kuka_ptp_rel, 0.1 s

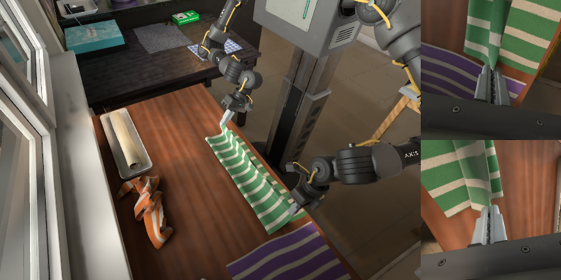R joints 30 10 -84 108 -22 -99 17, 374 7 890, 56 -1 -83, 83 -3 56, 2. L joints 11 64 -33 108 -61 -35 13, 398 458 886, 26 -1 -97, -96 3 -26, 3. Torso joints 892. Camera 783 602 1606, -32 -57 -76, -86 51 -1

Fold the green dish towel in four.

R: PTP_REL {A1 -0.42, A2 -0.04, A3 2.41, A4 0.22, A5 0.02, A6 -0.03, A7 -2.40}
R: GRIP(0.0)
L: PTP_REL {A1 0.71, A2 0.05, A3 0.31, A4 0.33, A5 -0.25, A6 -0.06, A7 0.24}
L: GRIP(6.0)
